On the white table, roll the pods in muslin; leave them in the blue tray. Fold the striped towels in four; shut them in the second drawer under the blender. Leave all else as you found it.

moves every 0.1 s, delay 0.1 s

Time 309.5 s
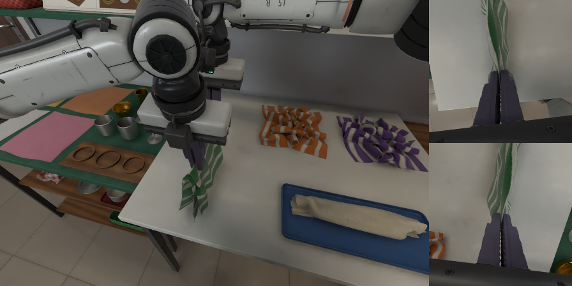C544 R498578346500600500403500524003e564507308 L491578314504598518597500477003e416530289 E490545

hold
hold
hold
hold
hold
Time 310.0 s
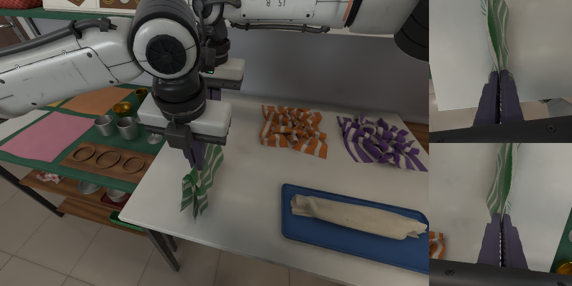C544 R499578346500600500403500524003e564507308 L491578314504598519597500477003e416530289 E490545

hold
hold
hold
hold
hold
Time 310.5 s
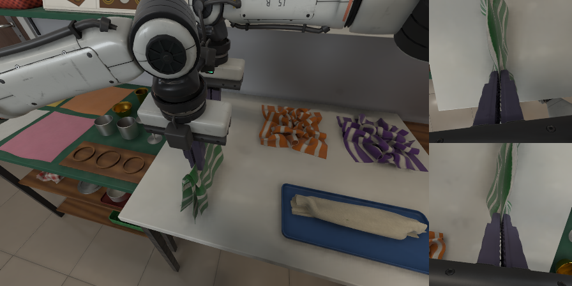C544 R499578346500600500403500524003e564507308 L491578314504598519597500477003e416530289 E490545

hold
hold
hold
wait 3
B500500501
B498500506
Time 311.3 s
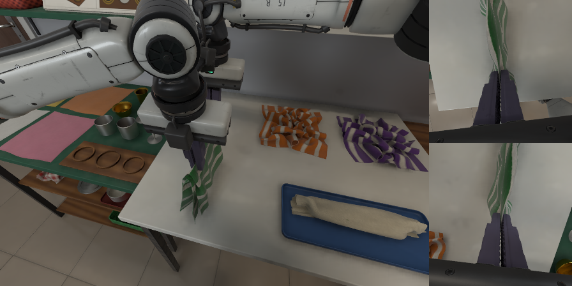C544 R499578346500600500403500524003e564507308 L491578314504598519597500477003e416530289 E490545

B495500514
B492500523
B490500532
R499500500 L500500499 B487499541
B484499549
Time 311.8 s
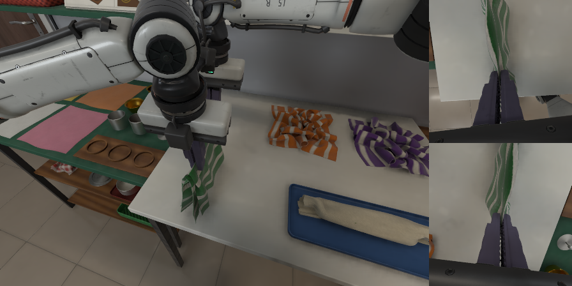C544 R498578346500600500403500524003e564507308 L491578314504598518597500477003e416530289 E490545

R500500500500499500500 L500500499 B482499556
B480499563
R499500501 B478499568
B477499572
L500500499 B476498575
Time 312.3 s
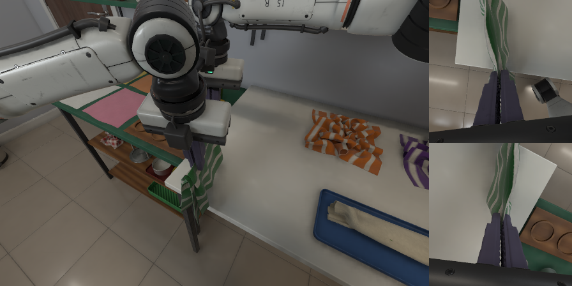C545 R498578346500600499403500523003e563507308 L491578313504598518597500477003e416530289 E490545

B475498577
B475498578
B475498578
B475498578
B476498575
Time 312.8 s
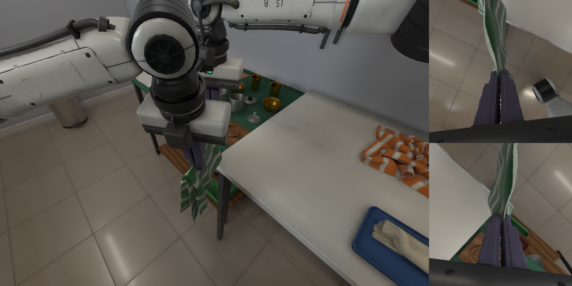C544 R498578346500600499403500523003e563507308 L491578313505598519597500477003e416530289 E490545

B477499571
B479499567
B480499562
B482499555
B485499548
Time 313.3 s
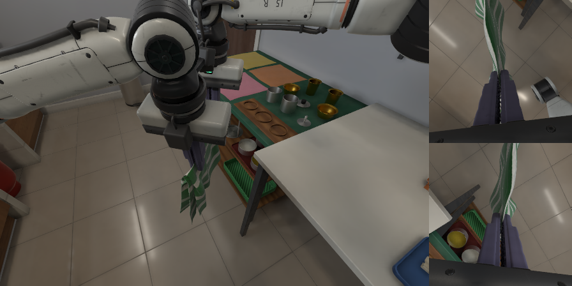C544 R498578346500600499403500523003e563507308 L491578314505598519597500476003e416530289 E490545

R501500501 B487499540
B490500532
B493500523
R501500501 B496500514
R502501501 L501501500 B498500506
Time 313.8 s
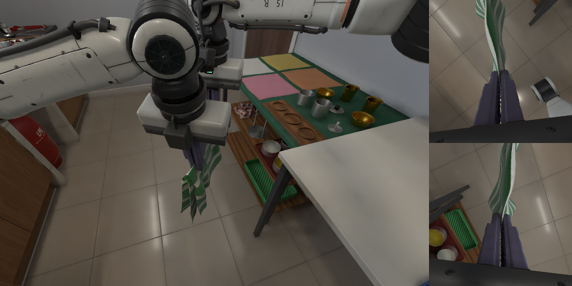C544 R498578346500600500403500523003e563507309 L491578314504598519597500477003e416530289 E490545

R502500501 B501500504
B503500509
L500500500 B504500516
B506500523
R499500500 B508500529
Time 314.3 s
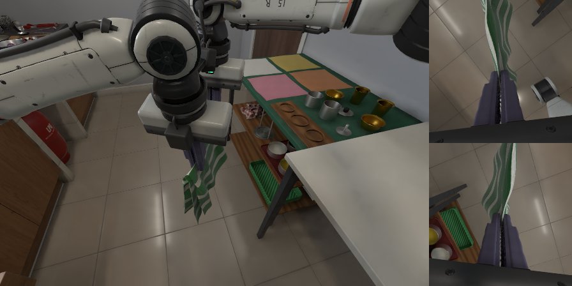C545 R499578346500600499403500523003e564507308 L491578314504598518597500477003e416530289 E490545

L499500500 B509500535
B511501541
B512501546
B514501551
B515501556
